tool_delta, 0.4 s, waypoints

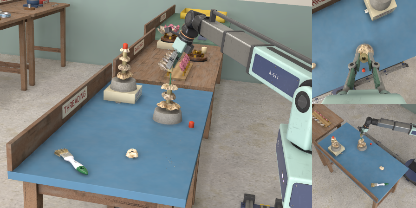R 98 475 1861, -36 90 23, 53 0 85, 20. Base. Camera 730, 2 33 94, 100 -7 0

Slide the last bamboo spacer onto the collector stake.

R491501510500500500492 B500500500
